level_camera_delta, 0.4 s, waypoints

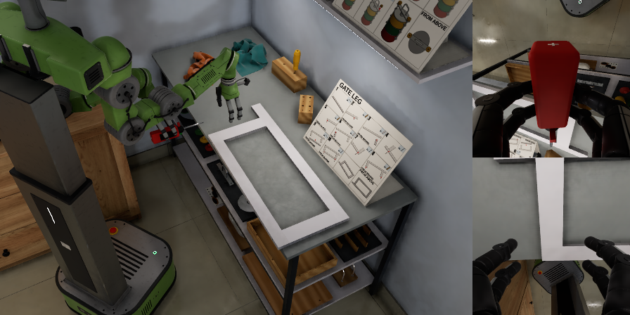R -39 1317 1500, 1 100 1, 43 1 -90, 89, tips 18 -53 147, 18 53 147, -18 53 147, -18 -53 146. L -276 1322 1372, 36 91 -20, -39 34 86, 34, tips 19 26 145, 18 -25 144, -18 -24 143, -18 27 145. Base. Camera 1463, -1 73 68, 100 1 0

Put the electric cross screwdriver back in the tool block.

R488481494499500501500t500500500i500500500m500500500r500500500 L500497501500500500485t499454471i500557456m500556457r500440453 B500500500
